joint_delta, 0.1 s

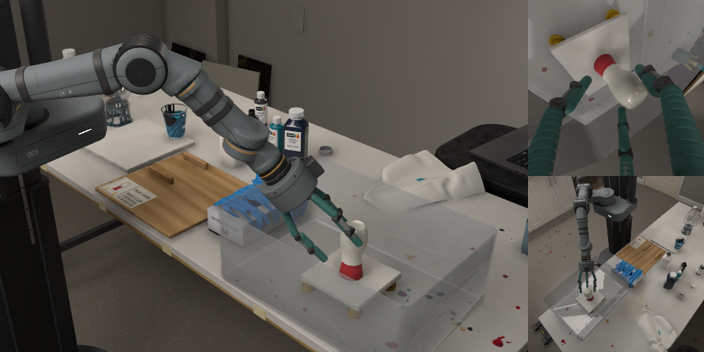R joints 42 -83 71 68 -81 5 98, 683 313 130, 54 37 -76, -39 91 17, 87. Torso joints 828. Base. Camera 1265 -684 904, -54 69 -48, 79 62 0

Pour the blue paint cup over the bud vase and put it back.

R547440440559509510495500
